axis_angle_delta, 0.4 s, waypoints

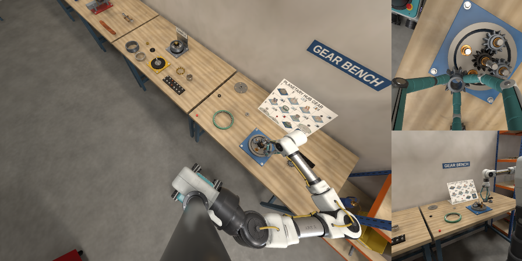R 509 -241 123, 0 0 -100, 98 -18 0, 26, tips 0 -20 199, 16 10 199, -16 10 199. Base. Camera 23 23 1123, 29 22 -93, 60 -80 -1

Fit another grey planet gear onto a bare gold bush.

position: 0.3 6.2 -0.5; rotation: 0.07 0.12 -0.99 0.5; gripper: 1.1; thumb: 0.0 1.9 -0.6; index: -2.3 -1.6 -1.1; middle: 2.3 -1.4 -1.0
base: 0.0 0.0 0.0
